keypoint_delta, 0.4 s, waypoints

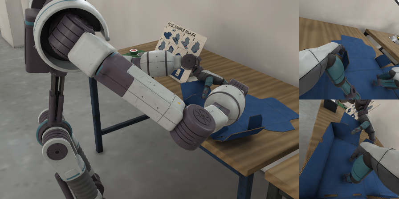R 326 918 1505, 1 100 0, -4 0 100, 36, tips 22 19 153, 22 97 155, 8 54 93. L 346 887 1692, 16 64 -75, -92 -17 -34, 119, tips 22 34 140, 30 -149 140, 6 -150 141. Base. Camera 1741, -1 47 88, 100 2 0

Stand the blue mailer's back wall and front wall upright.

R498522499500500495499500504t500502500i500506501m500500501 L470480490500500500500500500t500501500i500500500m500499500 B500500500
